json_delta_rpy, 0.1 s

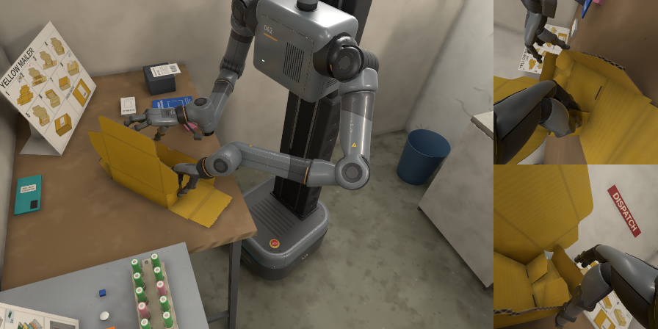R 525 -228 901, 55 -46 -70, 72 -18 67, 96, tips 17 -13 122, 29 106 124, 6 107 124, -13 40 67. L 544 4 832, 52 -2 -86, -14 98 -11, 0, tips 15 -40 122, 24 -53 125, 6 -53 124, -13 -54 120. Base. Camera 908 673 1743, -48 -49 -72, -75 66 5

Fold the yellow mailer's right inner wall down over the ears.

{"right": {"position": {"x": -0.9, "y": -1.5, "z": -0.4}, "rotation": {"roll": 0.5, "pitch": 0.6, "yaw": -3.3}}}
